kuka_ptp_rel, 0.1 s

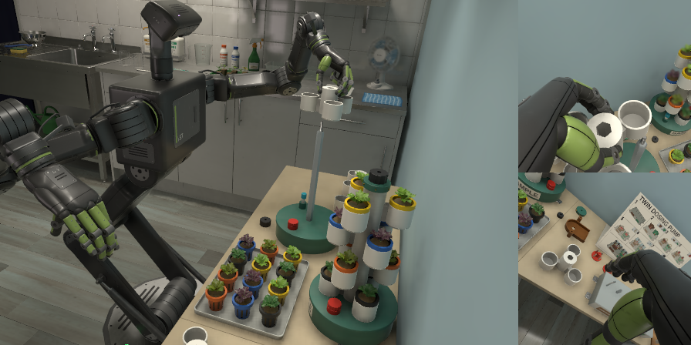R joints 109 124 -70 106 100 -92 -16, 203 -581 315, 0 -2 -100, 100 -1 0, 96, tips 15 -12 123, 21 106 124, 4 106 125, -13 107 122, -28 104 102. L joints 92 36 -44 97 78 -93 67, 506 101 460, 0 -53 -85, -100 1 0, 37, tips 15 -18 124, 24 -67 125, 7 -73 125, -10 -43 56, -22 -42 51. Torso joints 381. Base. Camera 649 -1027 734, -26 86 -44, 95 32 6

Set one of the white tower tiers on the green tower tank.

R: PTP_REL {A1 -0.01, A2 0.00, A3 0.07, A4 0.11, A5 0.01, A6 -0.03, A7 0.10}
L: PTP_REL {A1 -0.26, A2 -0.47, A3 -0.23, A4 0.76, A5 -0.45, A6 0.13, A7 1.00}
L: GRIP(22.3)
